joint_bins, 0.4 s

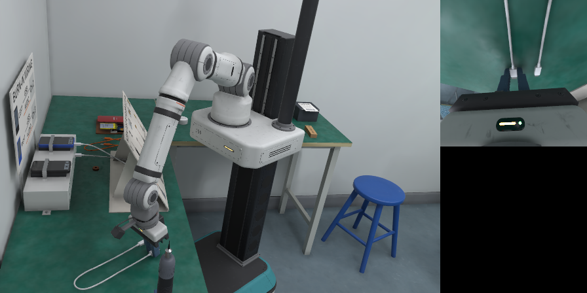R joints -22 65 85 7 44 13, 556 219 14, -25 -1 -97, 6 -100 0, 15. Torso joints 606. Base. Camera 1149 941 828, -67 -60 -44, -70 70 13

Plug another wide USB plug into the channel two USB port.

131 115 138 126 132 125 0 128 128 128 128
